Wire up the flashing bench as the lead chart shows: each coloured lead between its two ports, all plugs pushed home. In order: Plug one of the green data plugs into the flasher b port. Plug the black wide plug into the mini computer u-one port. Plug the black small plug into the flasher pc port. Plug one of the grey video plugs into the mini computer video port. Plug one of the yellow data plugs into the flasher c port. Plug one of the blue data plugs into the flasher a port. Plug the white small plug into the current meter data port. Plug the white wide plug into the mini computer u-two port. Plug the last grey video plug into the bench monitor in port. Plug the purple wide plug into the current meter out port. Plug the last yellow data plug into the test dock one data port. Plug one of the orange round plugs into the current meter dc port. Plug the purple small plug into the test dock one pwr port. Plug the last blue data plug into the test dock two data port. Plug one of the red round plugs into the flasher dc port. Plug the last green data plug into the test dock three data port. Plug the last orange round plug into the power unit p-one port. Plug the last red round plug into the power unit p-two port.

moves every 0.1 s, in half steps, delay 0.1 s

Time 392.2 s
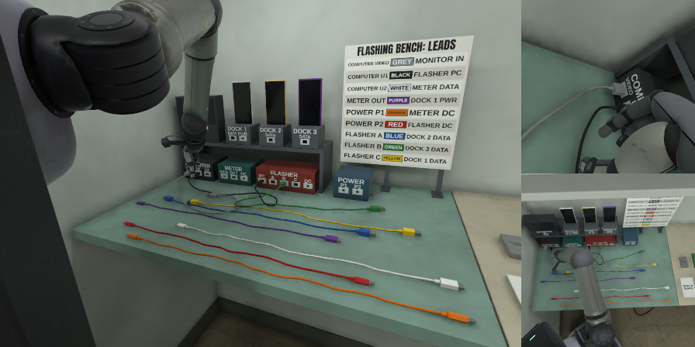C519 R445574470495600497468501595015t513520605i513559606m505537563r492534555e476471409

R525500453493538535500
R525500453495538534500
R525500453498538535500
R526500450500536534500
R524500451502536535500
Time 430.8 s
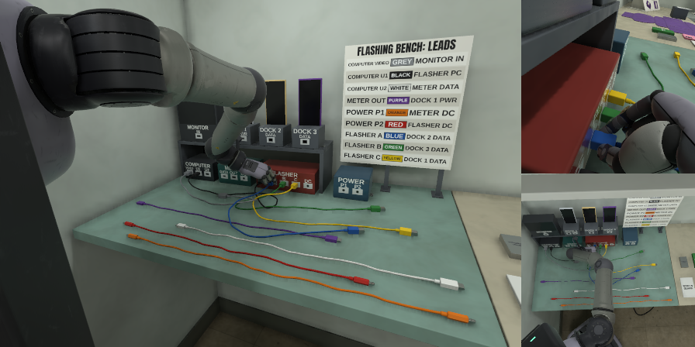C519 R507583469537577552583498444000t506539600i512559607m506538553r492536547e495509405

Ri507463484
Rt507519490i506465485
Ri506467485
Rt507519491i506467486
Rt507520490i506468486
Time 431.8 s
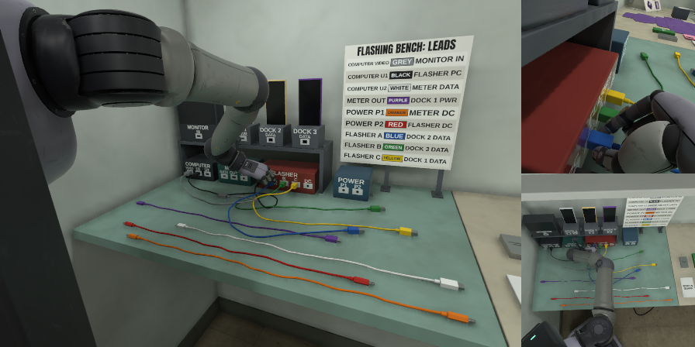C519 R506583469537577552583498444001t508535602i513560607m506538553r492536547e496509404

Rt501491501i500503499m500499502r500499502
Rt503490502i501499498m500500505r500499504
Rt504491502i501497498m500500505r500498505
Rt504493501i501495498m500500505r500499505
Rt503494501i500495498m500500505r500499505
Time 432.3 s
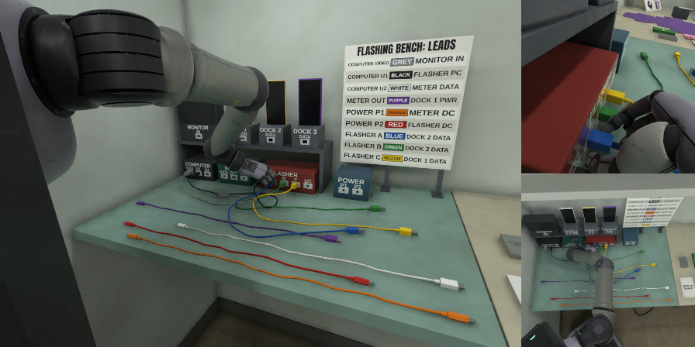C519 R506583469537577552583498444011t511526604i513561605m506537557r492534551e496509404

Rt502494501i500494499m500499504
Rt501494501
Ri500494500
Rt500494501
hold
Rt499495501i501494499
R493496499
R488480490
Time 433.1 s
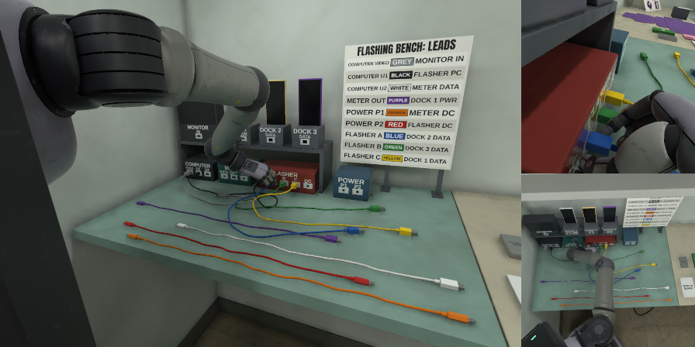C519 R507583469537577552583498444013t514522605i512558605m506536562r492534555e496509404

R482462478
R473442458t498496500
R467430436t498499500
R461430417500500500500t499503500i499501501e557464461
R457432405i499504501
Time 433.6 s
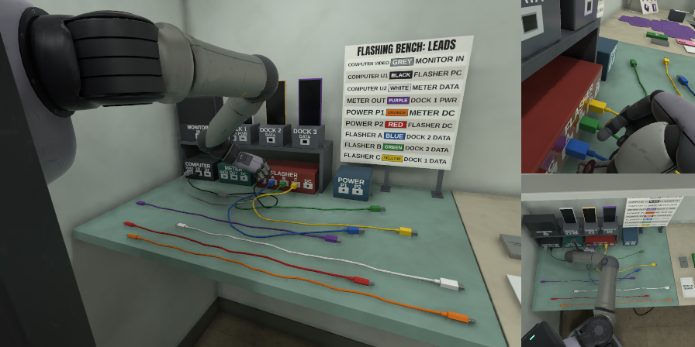C519 R502575462536577553583499445015t512518605i513553604m506536562r492534555e501504402

R453438402
R455444406
R459456418t500500499e522474482
R467466434
R480478457
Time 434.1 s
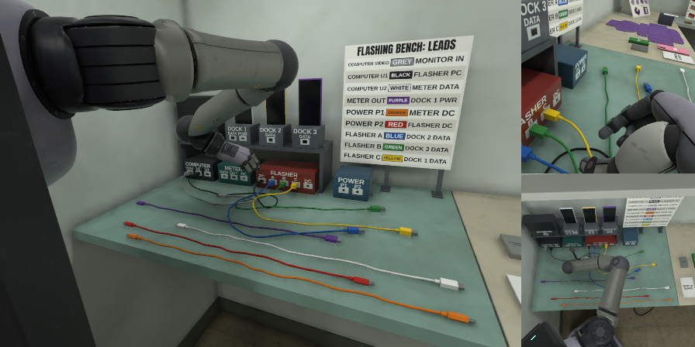C519 R494563444536577553583499445013t512521605i512557605m506536562r492534555e510498395

hold
hold
hold
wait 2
R496500500
R491502505504498503500
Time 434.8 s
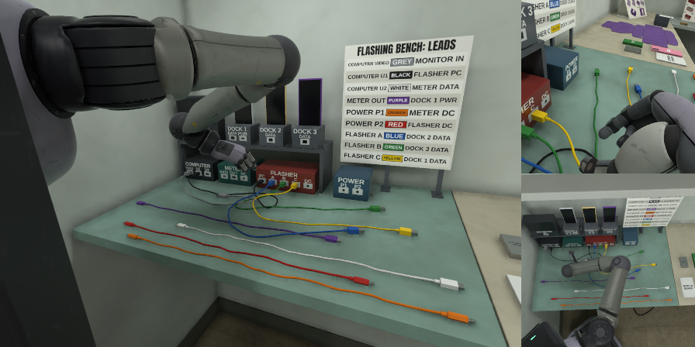C519 R493562440536577553583499445014t512521604i512557605m506536562r492534555e511496394

R482506509508494507500
R474510516515490512500
R464516521520488517500
R457518525523484522500
R450520529526482527500
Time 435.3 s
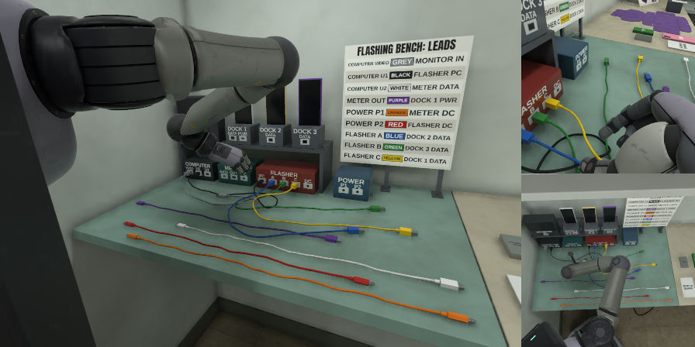C519 R488564443528574560586509449014t512521604i512557605m506536562r492534555e510497395

R445522529528480533500e456414532
R445522524528482537500e445392538
R450518521526484541500e439376534
R462514513521488545500e449394515
R467516506517490550500e459412503
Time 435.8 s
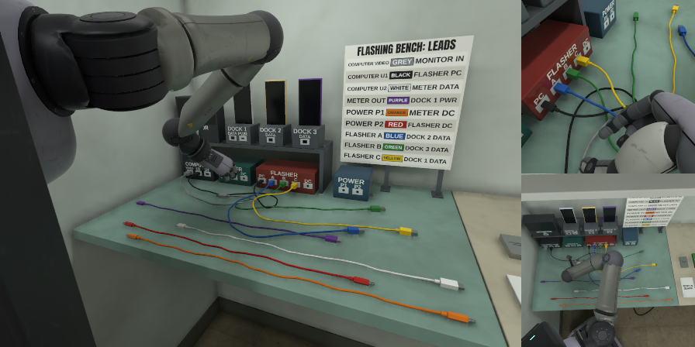C519 R476568449503565576586537465014t512521604i512557605m506536562r492534555e504485400

R470516502511496555500e463424499
R467520497506502563500e465434498
R459522494498506569500e467444497
R452522491489510574500e468454499
R450518486483512575500e468460499
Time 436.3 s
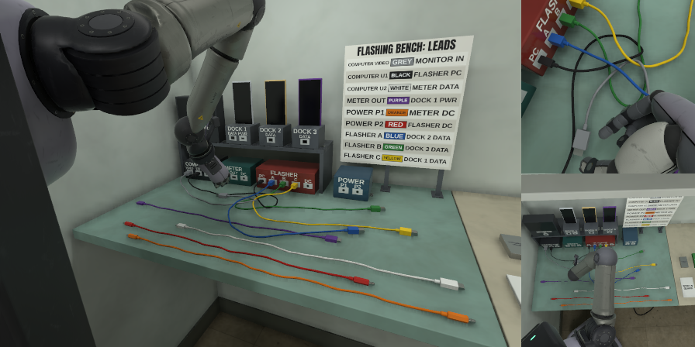C519 R468572450477556579563571469014t512521604i512557605m506536562r492534555e496471400

R450512479476516576500e468462499
R453504470468518573500e468464499
R458498459460520571500e468466499
R461490448454520567500e470470498
R466486439447524562500e471476497
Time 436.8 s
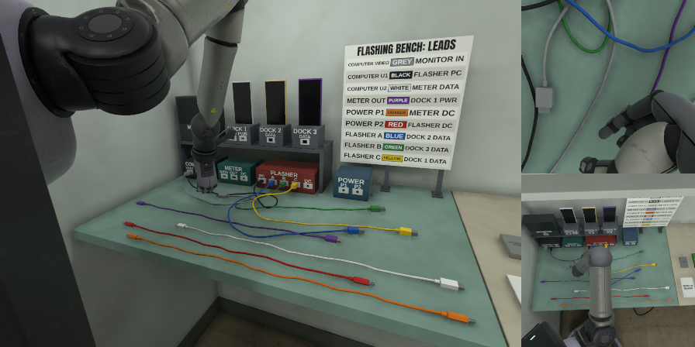C519 R459574444458555572518583447014t512521604i512557605m506536562r492534555e490463400

R469484428440524558500e475482500
R475482418435526552500
R478476415433526549500
R481470417434524541500
R482466423436522538500
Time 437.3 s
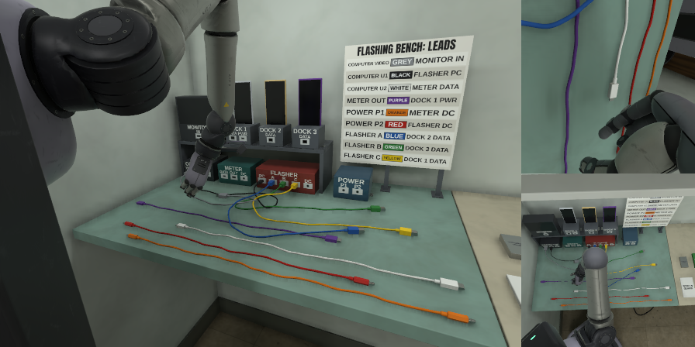C519 R454571429447564556478554419014t512521604i512557605m506536562r492534555e485459399

R487462432440518532500
R490462442447516528500
R495464451453514522500
R495468460462512518500
R497474468469508514500e492498502
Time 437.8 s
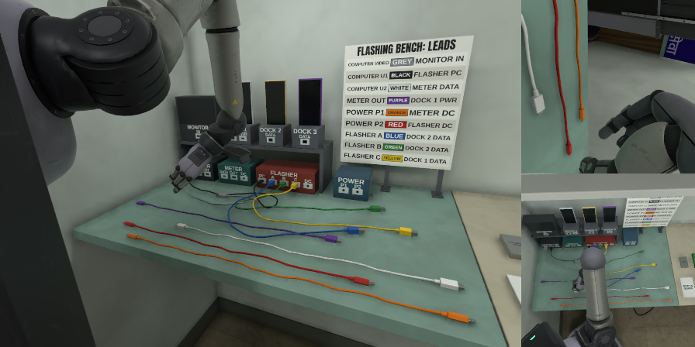C519 R452564416440571537460514409014t512521604i512557605m506536562r492534555e483458399

R497480477478504509500
R497488486487502505500
hold
hold
hold
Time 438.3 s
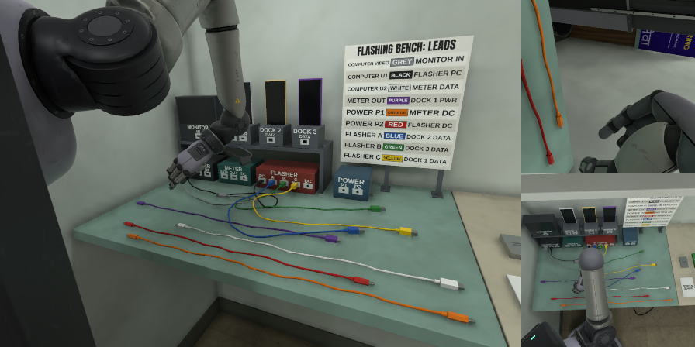C519 R452561412437572530457500410014t512521604i512557605m506536562r492534555e481457399

R497518499
R498538501
R498562501
R498574501
R500572500
R499562498
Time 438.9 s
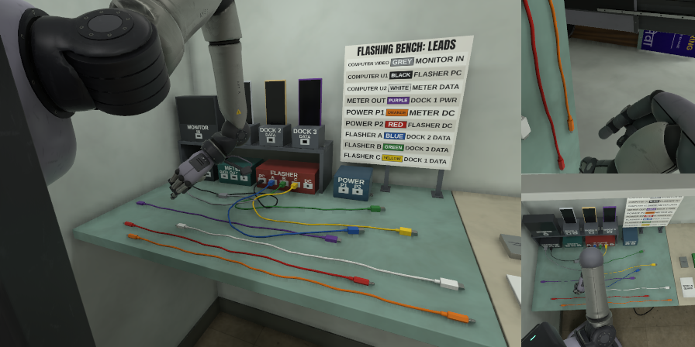C519 R451569412437572530457500410014t512521604i512557605m506536562r492534555e483464403

R499540498
hold
R499506498500502500500
hold
hold
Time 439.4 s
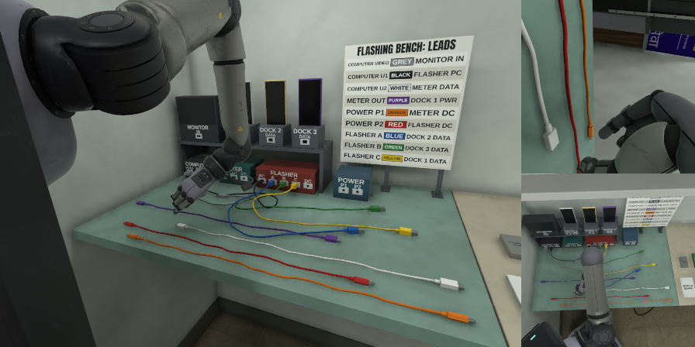C519 R451578412437572530457500410014t512521604i512557605m506536562r492534555e484472406

hold
R498514501500498500500t501502500i501497500
R498532505t501507499i501493498m500500499r500500499
R499550507500496500500t500502500i500497500m500500501r500501500
R499556507i500502500r500500501
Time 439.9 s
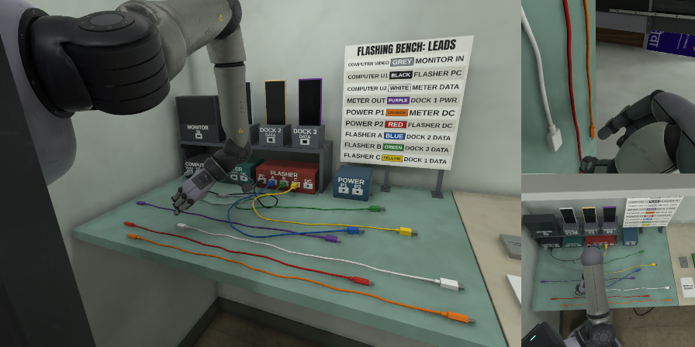C519 R452579412437572530457500410011t513522604i513555605m506536562r492534555e484474407

R500550504i499504501r500500501
R498540501t500498500
R497524499
Rt500499500
hold
